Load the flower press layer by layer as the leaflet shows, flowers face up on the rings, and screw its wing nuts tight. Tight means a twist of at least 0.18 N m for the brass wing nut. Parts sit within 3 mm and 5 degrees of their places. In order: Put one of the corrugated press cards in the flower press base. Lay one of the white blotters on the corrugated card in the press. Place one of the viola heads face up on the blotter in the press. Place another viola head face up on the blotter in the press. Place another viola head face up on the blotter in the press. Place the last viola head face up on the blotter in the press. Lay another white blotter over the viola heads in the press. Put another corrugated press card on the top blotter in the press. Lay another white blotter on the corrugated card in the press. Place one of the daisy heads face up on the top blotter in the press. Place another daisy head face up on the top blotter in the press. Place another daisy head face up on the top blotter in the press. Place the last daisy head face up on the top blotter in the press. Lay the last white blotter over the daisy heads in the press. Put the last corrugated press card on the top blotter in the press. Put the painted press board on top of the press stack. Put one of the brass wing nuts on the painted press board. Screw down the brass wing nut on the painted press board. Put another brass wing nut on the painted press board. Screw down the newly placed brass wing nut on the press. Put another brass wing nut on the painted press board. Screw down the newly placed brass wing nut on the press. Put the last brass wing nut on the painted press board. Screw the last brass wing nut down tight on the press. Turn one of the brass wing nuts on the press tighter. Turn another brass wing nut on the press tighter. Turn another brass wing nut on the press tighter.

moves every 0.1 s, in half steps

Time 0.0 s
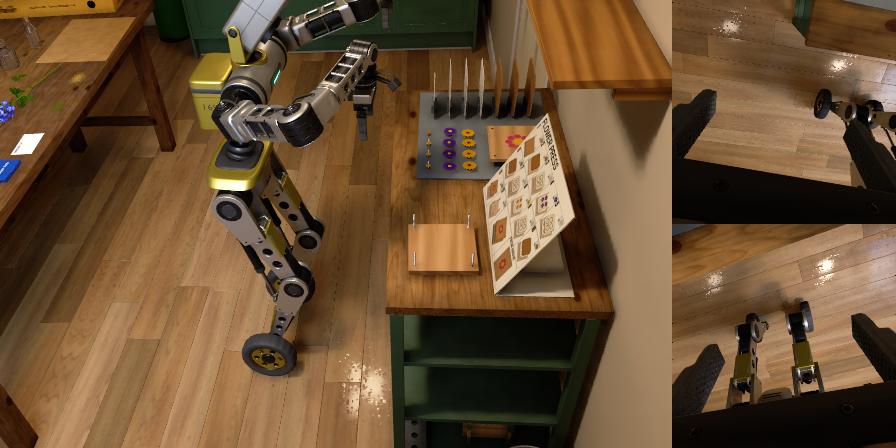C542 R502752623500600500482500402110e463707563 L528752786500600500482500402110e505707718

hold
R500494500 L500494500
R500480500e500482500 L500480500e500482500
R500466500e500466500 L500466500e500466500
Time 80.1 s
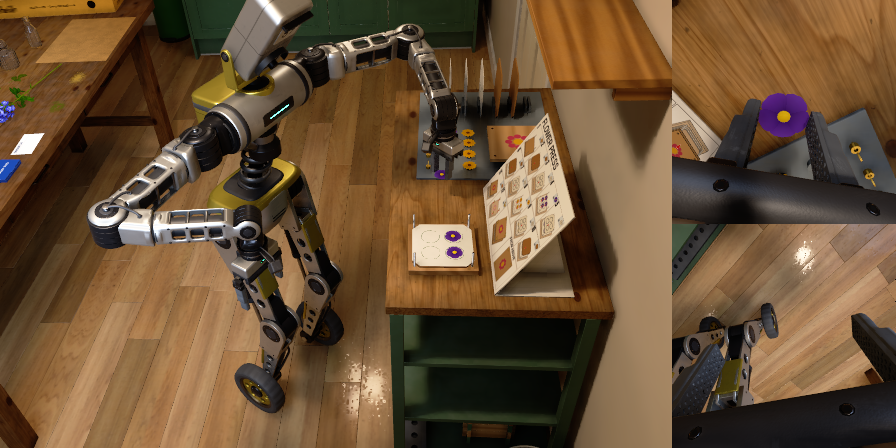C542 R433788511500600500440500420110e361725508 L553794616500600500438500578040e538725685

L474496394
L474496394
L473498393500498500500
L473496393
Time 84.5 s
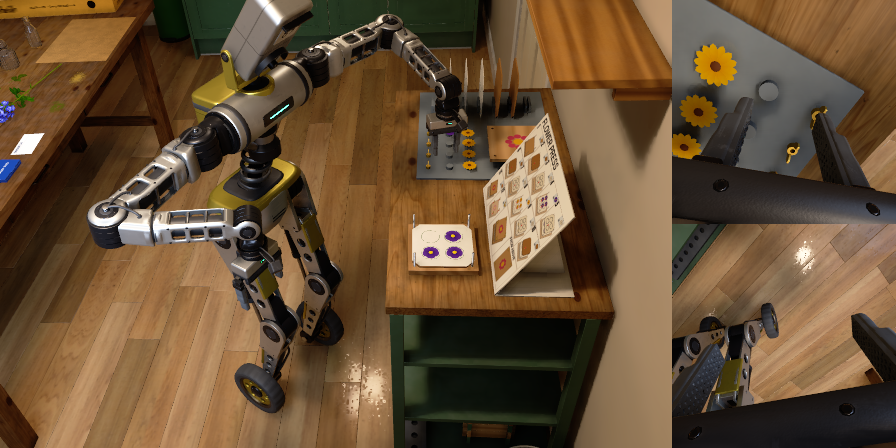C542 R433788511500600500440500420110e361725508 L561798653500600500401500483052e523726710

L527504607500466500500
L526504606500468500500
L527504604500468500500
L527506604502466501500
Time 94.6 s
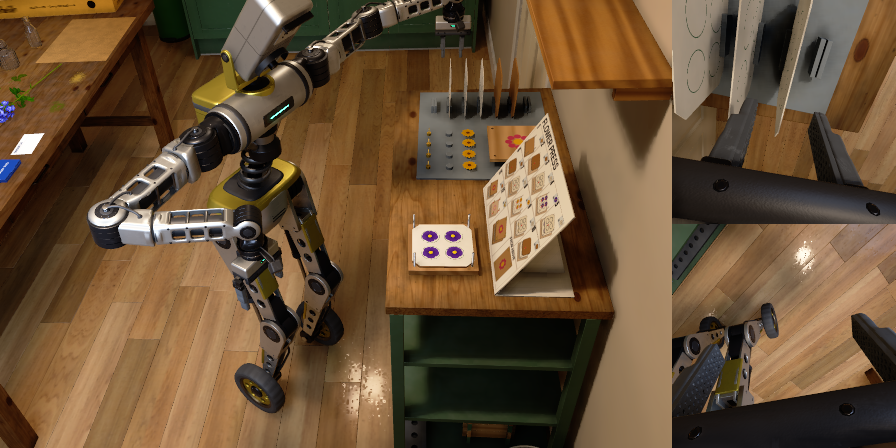C542 R433788511500600500440500420110e361725508 L577768741500600500401500514030e508724723

L494526464
L493538471
L496540483
L500534494
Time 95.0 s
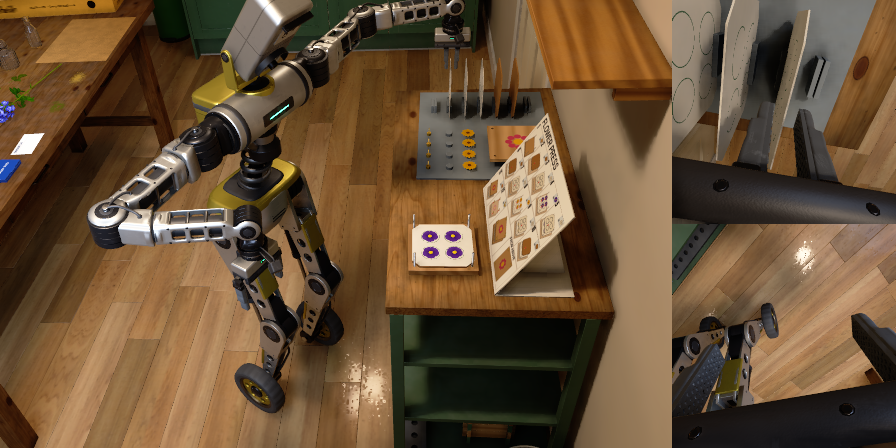C542 R433788511500600500440500420110e361725508 L576775735500600501401500513019e505724725

L500520500
hold
hold
hold
L500500500499500502481
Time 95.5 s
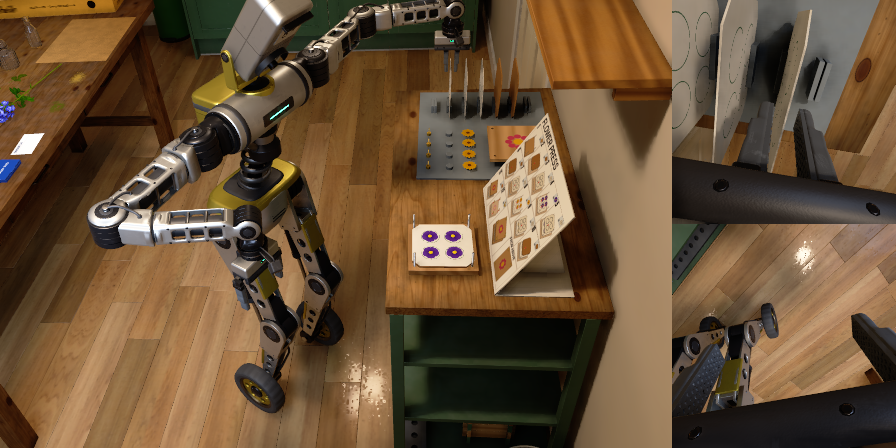C542 R433788511500600500440500420110e361725508 L576777735500600500401500513019e505724725

hold
L501500498500500500500
L500500500
hold
hold
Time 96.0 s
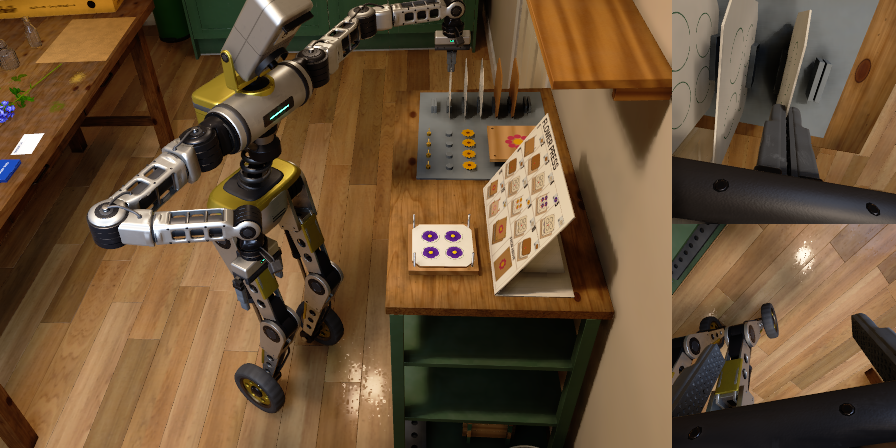C542 R433788511500600500440500420110e361725508 L576777735500600500401500513000e505724725

hold
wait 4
L499468502
L498436496
L494428466
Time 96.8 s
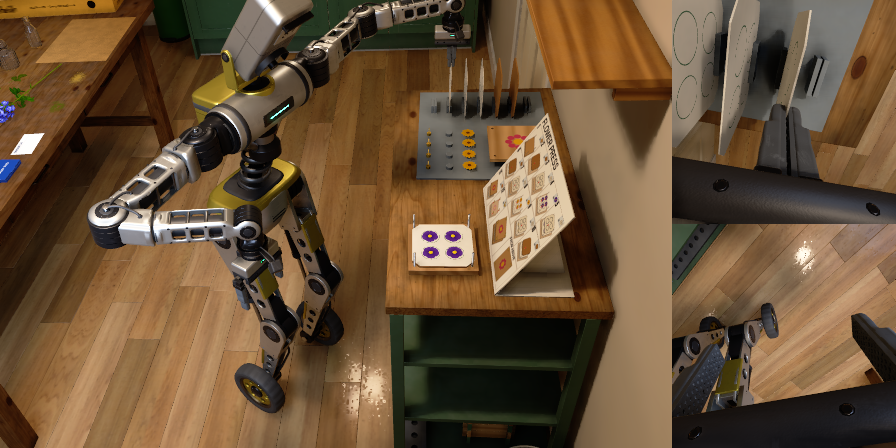C542 R433788511500600500440500420110e361725508 L576770735500600500401500513000e505724725

L490440434e497504503
L488464409e495506503
L487486395e497504503
L485496388e503500500
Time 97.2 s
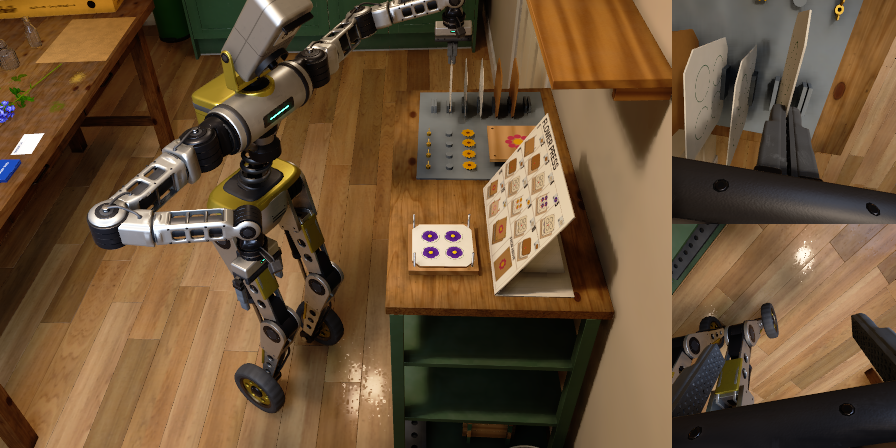C542 R433788511500600500440500420110e361726508 L574762720500600500401500513000e504724725

L486496386e511500493
L492496386e524498487
L499496387e536496476
L508496386
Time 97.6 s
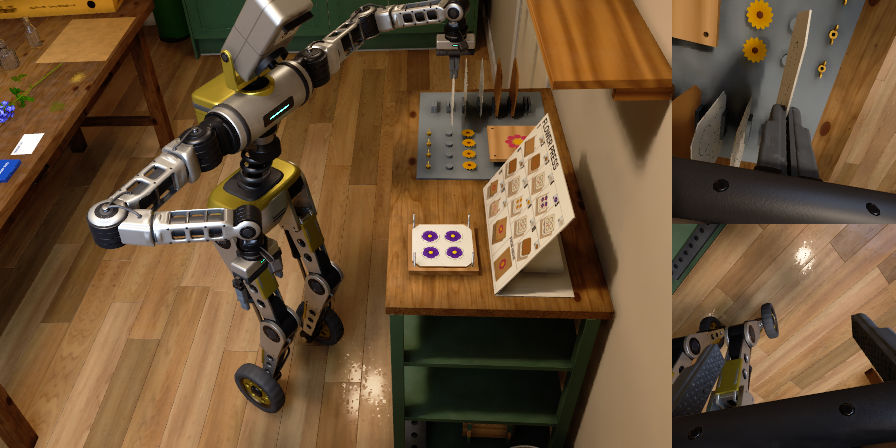C542 R433788511500600500440500420110e361725508 L572761696500600501401500513000e509724722

L510496386498500499500
L505496386499500492500
L496496387497500485500
L485498391495500478500
